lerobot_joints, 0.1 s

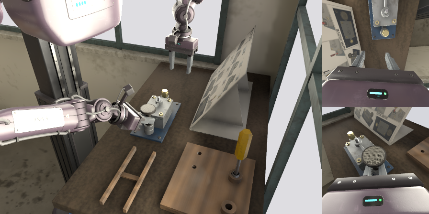R joints 41 41 -117 113 18 -18 -145, 249 72 887, 26 79 -55, 95 -31 0, 15. L joints 20 92 -49 143 -70 -22 -127, 232 296 980, 0 0 -100, -100 -10 0, 60. Torso joints 859. Base. Camera 688 -482 1463, -46 66 -60, 82 57 0
{"right_j1.pos": 40.6, "right_j2.pos": 40.7, "right_j3.pos": -116.6, "right_j4.pos": 112.8, "right_j5.pos": 18.2, "right_j6.pos": -17.8, "right_j7.pos": -144.7, "right_grip.pos": 13, "left_j1.pos": 19.8, "left_j2.pos": 91.6, "left_j3.pos": -49.5, "left_j4.pos": 142.5, "left_j5.pos": -69.5, "left_j6.pos": -22.1, "left_j7.pos": -126.8, "left_grip.pos": 54, "t1.pos": 858.9, "forward.pos": 0.0, "left.pos": 0.0, "turn_left.pos": 0.0}

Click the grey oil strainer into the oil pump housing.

{"right_j1.pos": 40.1, "right_j2.pos": 39.9, "right_j3.pos": -116.6, "right_j4.pos": 111.1, "right_j5.pos": 18.3, "right_j6.pos": -17.3, "right_j7.pos": -144.5, "right_grip.pos": 0, "left_j1.pos": 19.9, "left_j2.pos": 91.5, "left_j3.pos": -49.4, "left_j4.pos": 142.3, "left_j5.pos": -69.7, "left_j6.pos": -21.9, "left_j7.pos": -126.9, "left_grip.pos": 54, "t1.pos": 858.4, "forward.pos": 0.1, "left.pos": 0.1, "turn_left.pos": 0.0}
